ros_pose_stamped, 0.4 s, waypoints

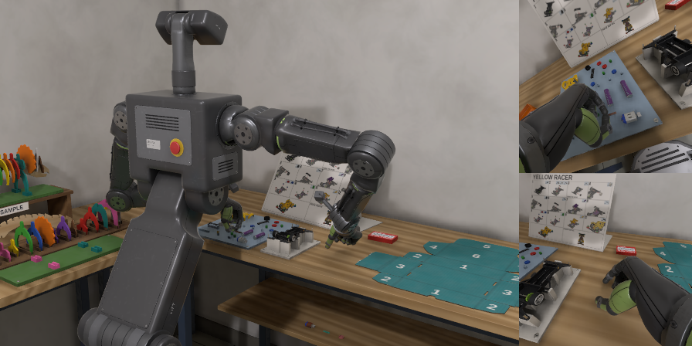R 344 -293 43, 20 56 -80, 98 -14 14, 17, tips 15 24 124, 15 69 125, 6 43 75, -10 40 66, -22 39 60. L 294 45 23, 1 -15 -99, -100 -3 0, 0, tips 17 -38 106, 19 -52 108, 7 -44 66, -10 -41 58, -21 -40 53. Base. Camera -1182 -1092 664, 80 56 -23, 57 -82 0
right_pose: {position: {x: 0.3438, y: -0.2931, z: 0.0425}, orientation: {x: -0.704, y: -0.637, z: -0.275, w: 0.150}}
right_gripper: {position: 0.0170}
right_thumb: {thumb_x: 0.0148, thumb_y: 0.0242, thumb_z: 0.1243}
right_index: {index_x: 0.0151, index_y: 0.0689, index_z: 0.1252}
right_middle: {middle_x: 0.0063, middle_y: 0.0435, middle_z: 0.0745}
right_ring: {ring_x: -0.0101, ring_y: 0.0401, ring_z: 0.0664}
right_little: {little_x: -0.0217, little_y: 0.0391, little_z: 0.0600}
left_pose: {position: {x: 0.2942, y: 0.0448, z: 0.0231}, orientation: {x: 0.717, y: -0.693, z: 0.053, w: 0.051}}
left_gripper: {position: 0.0000}
left_thumb: {thumb_x: 0.0173, thumb_y: -0.0380, thumb_z: 0.1064}
left_index: {index_x: 0.0190, index_y: -0.0521, index_z: 0.1080}
left_middle: {middle_x: 0.0066, middle_y: -0.0438, middle_z: 0.0659}
left_ring: {ring_x: -0.0096, ring_y: -0.0407, ring_z: 0.0580}
left_little: {little_x: -0.0215, little_y: -0.0403, little_z: 0.0530}
base: {forward: 0.0000, left: 0.0000, turn_left: 0.000}

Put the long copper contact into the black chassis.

right_pose: {position: {x: 0.3442, y: -0.2926, z: 0.0425}, orientation: {x: -0.703, y: -0.639, z: -0.274, w: 0.150}}
right_thumb: {thumb_x: 0.0152, thumb_y: 0.0248, thumb_z: 0.1244}
right_index: {index_x: 0.0152, index_y: 0.0696, index_z: 0.1253}
right_middle: {middle_x: 0.0059, middle_y: 0.0437, middle_z: 0.0742}
right_ring: {ring_x: -0.0102, ring_y: 0.0398, ring_z: 0.0661}
right_little: {little_x: -0.0208, little_y: 0.0386, little_z: 0.0595}
left_pose: {position: {x: 0.3352, y: -0.0485, z: 0.0431}, orientation: {x: 0.720, y: -0.690, z: 0.050, w: 0.048}}
left_thumb: {thumb_x: 0.0176, thumb_y: -0.0421, thumb_z: 0.1042}
left_index: {index_x: 0.0200, index_y: -0.0475, index_z: 0.1051}
left_middle: {middle_x: 0.0066, middle_y: -0.0448, middle_z: 0.0628}
left_ring: {ring_x: -0.0101, ring_y: -0.0416, ring_z: 0.0566}
left_little: {little_x: -0.0213, little_y: -0.0409, little_z: 0.0520}
base: {forward: -0.0001, left: 0.0000, turn_left: 0.000}
